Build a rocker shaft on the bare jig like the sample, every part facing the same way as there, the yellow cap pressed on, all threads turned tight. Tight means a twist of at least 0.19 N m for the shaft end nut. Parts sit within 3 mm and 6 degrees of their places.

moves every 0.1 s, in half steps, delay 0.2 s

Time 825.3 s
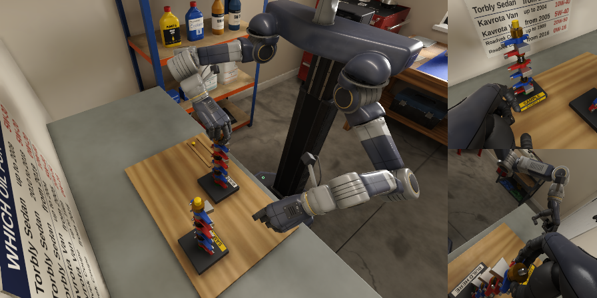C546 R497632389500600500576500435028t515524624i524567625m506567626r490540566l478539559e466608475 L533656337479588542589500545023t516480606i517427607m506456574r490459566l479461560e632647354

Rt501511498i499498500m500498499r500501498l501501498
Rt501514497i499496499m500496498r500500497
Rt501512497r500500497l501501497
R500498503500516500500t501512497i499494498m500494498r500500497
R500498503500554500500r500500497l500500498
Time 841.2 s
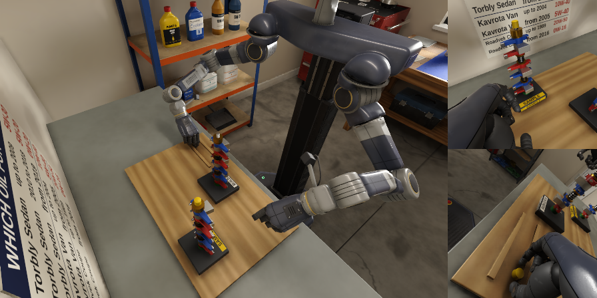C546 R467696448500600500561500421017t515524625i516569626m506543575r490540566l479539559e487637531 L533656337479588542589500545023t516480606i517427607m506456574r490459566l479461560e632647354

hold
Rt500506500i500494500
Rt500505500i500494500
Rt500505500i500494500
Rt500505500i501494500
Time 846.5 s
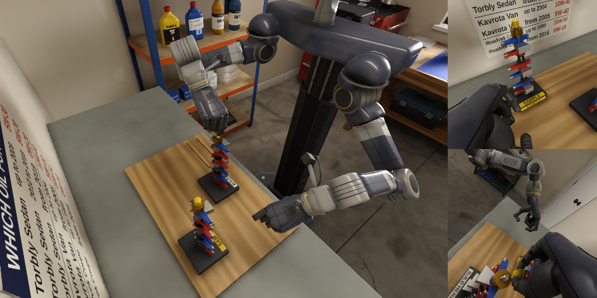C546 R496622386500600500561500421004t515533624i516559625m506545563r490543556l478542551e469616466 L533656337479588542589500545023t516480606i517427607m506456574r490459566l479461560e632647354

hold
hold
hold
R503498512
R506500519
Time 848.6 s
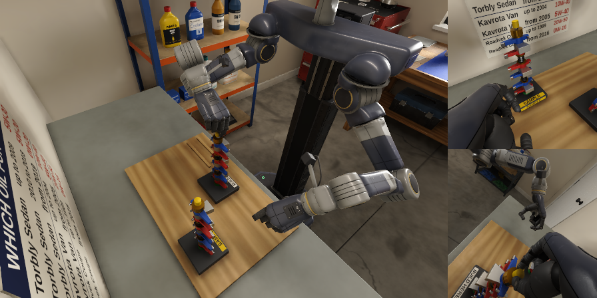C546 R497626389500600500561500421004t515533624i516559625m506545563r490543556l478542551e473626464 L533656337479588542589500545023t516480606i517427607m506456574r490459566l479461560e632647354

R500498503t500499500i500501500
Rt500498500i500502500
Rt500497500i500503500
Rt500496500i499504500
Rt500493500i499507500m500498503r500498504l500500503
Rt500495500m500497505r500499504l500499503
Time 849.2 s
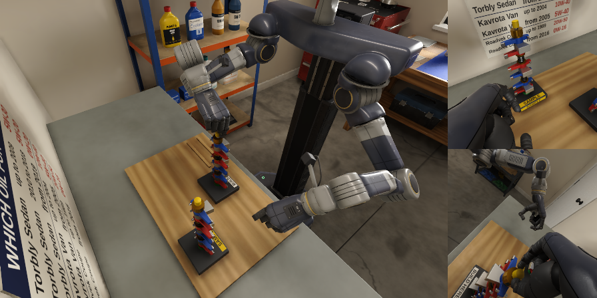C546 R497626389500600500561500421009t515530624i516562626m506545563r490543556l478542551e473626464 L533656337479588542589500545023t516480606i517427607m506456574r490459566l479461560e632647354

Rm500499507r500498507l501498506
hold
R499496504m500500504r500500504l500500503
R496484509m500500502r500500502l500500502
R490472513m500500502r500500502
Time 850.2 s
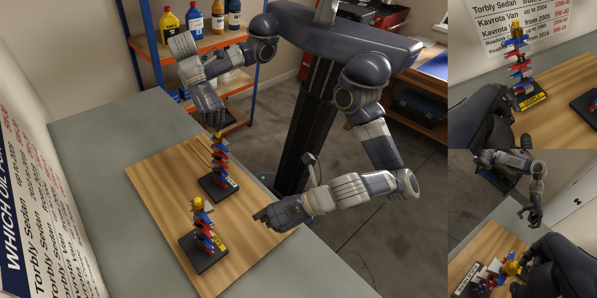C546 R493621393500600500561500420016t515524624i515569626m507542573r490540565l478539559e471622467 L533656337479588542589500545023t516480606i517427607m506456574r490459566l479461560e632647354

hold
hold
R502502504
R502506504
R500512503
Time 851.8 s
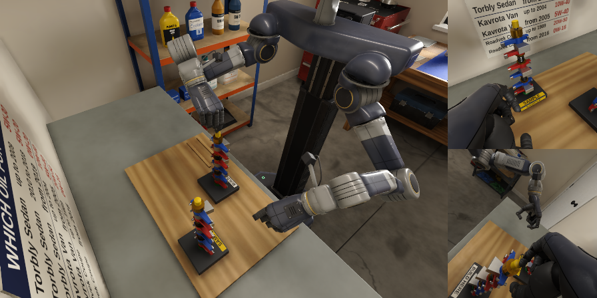C546 R493623393502600497561496420016t515524624i515566624m507543574r490540566l478539559e471625469 L533656337479588542589500545023t516480606i517427607m506456574r490459566l479461560e632647354

R503492502i500507501
R516492489
R527500480i499500499
R525518483i500496499
R513530492i500495499
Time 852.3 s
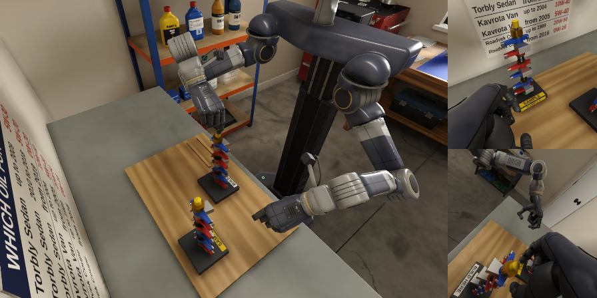C546 R494622391501600500561500421020t515524624i515575627m507543574r490540566l478539559e471623467 L533656337479588542589500545023t516480606i517427607m506456574r490459566l479461560e632647354

R504522498
R500508503
hold
hold
Rt500503500i500496500
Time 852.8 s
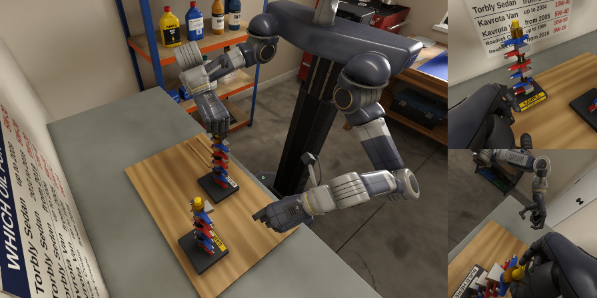C546 R497627389500600500561500421017t515524624i515570625m507543574r490540566l478539559e472625465 L533656337479588542589500545023t516480606i517427607m506456574r490459566l479461560e632647354

Rt500504500i500495500
Rt500504500i500495500
Rt500504500i500495500
Rt500504500i500495500
Rt500504500i501494500
Rt500504500i501494500
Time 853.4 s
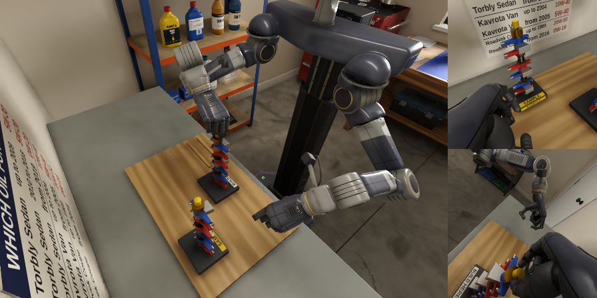C546 R497627389500600500561500421010t515529624i515564626m507543574r490540566l478539559e472625465 L533656337479588542589500545023t516480606i517427607m506456574r490459566l479461560e632647354

Rt500502500i500499500
Rt500502499i500496498m500500499r500500499l501501499
R500500503m500500498r500500498l501501498
Rt500504499i501494499m500500497r500500497
R500496503i501495499l500500498
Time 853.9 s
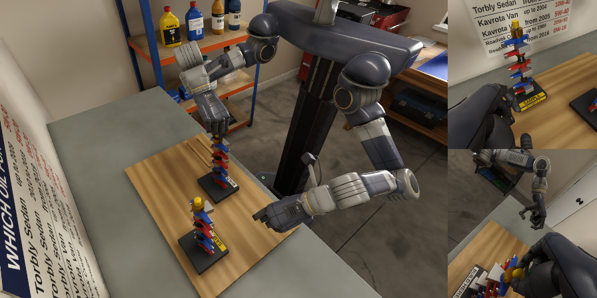C546 R497627389500600500561500421005t515531624i516560625m507544573r490540565l479540558e472625465 L533656337479588542589500545023t516480606i517427607m506456574r490459566l479461560e632647354

R500492503
R500492503
R500492503
R499492504
hold
hold
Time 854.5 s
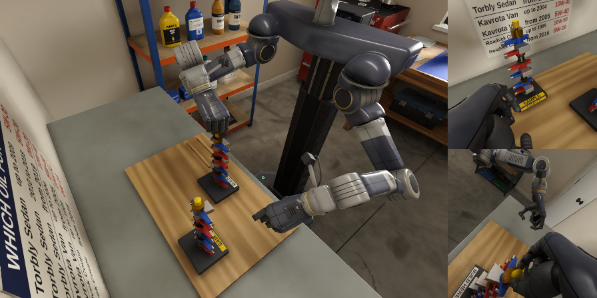C546 R497626389500600500561500421005t515531625i516560626m507544571r490540563l479539557e472625465 L533656337479588542589500545023t516480606i517427607m506456574r490459566l479461560e632647354

hold
Rt500502500i500497500
Rt500499500i500499500
R500498503t500498500i500501500
Rt500497500i500503499
Rt500496500i500504500
Rt500493500i499509500m500500501r500500501l500500501
Rt500496500i499507500m500500502r500500502l500500502
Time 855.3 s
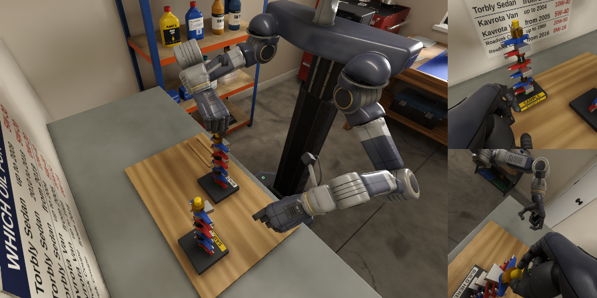C546 R497625389500600500561500421009t515529625i516562626m507543571r490540563l479539557e472625465 L533656337479588542589500545023t516480606i517427607m506456574r490459566l479461560e632647354

hold
Rm500500502r500500502
Rl500500501
hold
Ri500499500
R500494503e496490502
R500484503
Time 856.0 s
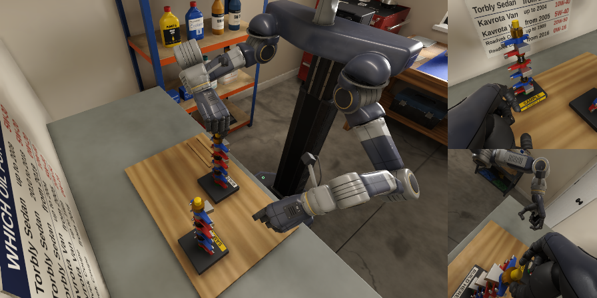C546 R497626389500600500561500421017t515524625i515570626m507543574r490540566l478539559e472625465 L533656337479588542589500545023t516480606i517427607m506456574r490459566l479461560e632647354

R498474503
R494466505
R476462509
R449464515
R423472517
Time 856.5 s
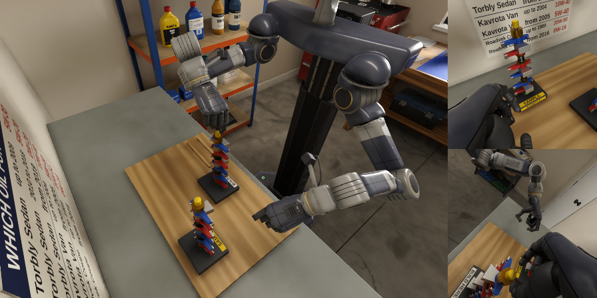C546 R496619389500600500561500421017t515524625i515569626m507543574r490540566l478539559e471620464 L533656337479588542589500545023t516480606i517427607m506456574r490459566l479461560e632647354

R403484523e486468522
R398498524e484466535
R403506523e487468528
R421508519e494480515
R441508516
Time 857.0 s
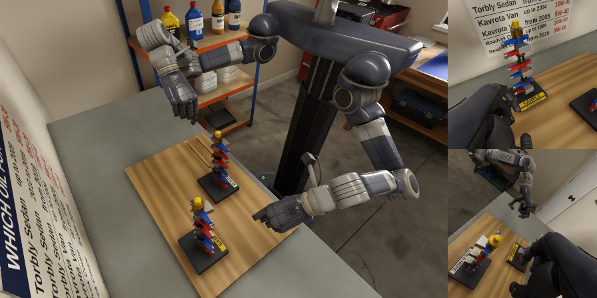C546 R469615394501600500561500421017t515524625i515569626m507543574r490540566l478539559e467611471 L533656337479588542589500545023t516480606i517427607m506456574r490459566l479461560e632647354

R463506510
hold
R499498502
hold
hold
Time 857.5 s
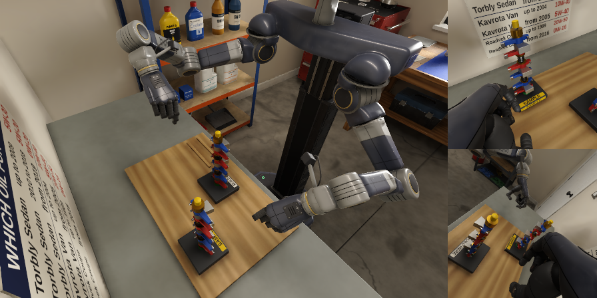C546 R460617396500600500561500421017t515524625i515569626m507543574r490540566l478539559e467609472 L533656337479588542589500545023t516480606i517427607m506456574r490459566l479461560e632647354

hold
hold
hold
hold
hold
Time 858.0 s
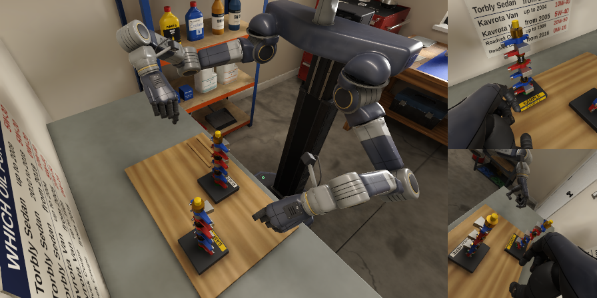C546 R460617396500600500561500421017t515524625i515569626m507543574r490540566l478539559e467609471 L533656337479588542589500545023t516480606i517427607m506456574r490459566l479461560e632647354

hold
hold
hold
hold
hold
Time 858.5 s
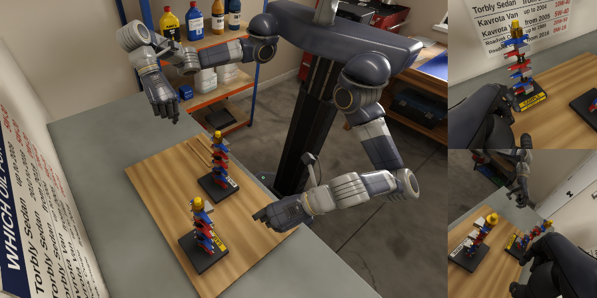C546 R460617396500600500561500421017t515524625i515569626m507543574r490540566l478539559e467609471 L533656337479588542589500545023t516480606i517427607m506456574r490459566l479461560e632647354

done
